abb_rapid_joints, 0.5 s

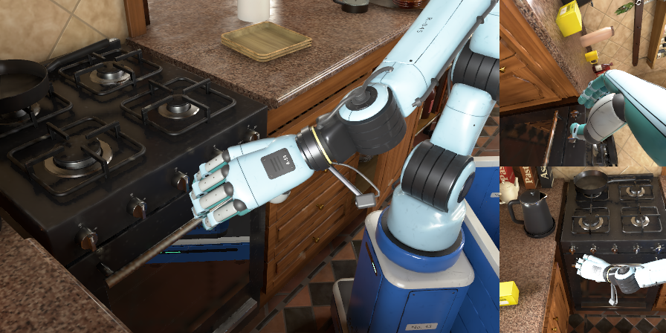R joints -44 -28 35 109 -73 37 53, 713 247 973, 47 -38 -79, 80 56 21, 45, tips 18 25 148, 25 87 149, 5 88 149, -15 88 145, -33 90 130. Camera 712 796 1469, -5 -80 -60, -100 6 1
MoveAbsJ [-44.0,-27.9,35.0,109.1,-73.3,37.0,52.5], vmax, fine, tool0;
g_MoveTo 45.0;
Set_thumb [17.9,24.5,147.8];
Set_index [24.9,87.1,149.2];
Set_middle [4.9,87.6,149.1];
Set_ring [-14.8,88.5,144.8];
Set_little [-32.8,90.2,129.8];

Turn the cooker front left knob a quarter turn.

MoveAbsJ [-39.6,-15.1,47.2,100.1,-106.0,46.5,51.1], vmax, fine, tool0;
g_MoveTo 44.8;
Set_thumb [18.0,24.2,147.8];
Set_index [24.9,87.1,149.3];
Set_middle [4.8,88.0,149.1];
Set_little [-32.7,90.0,129.7];
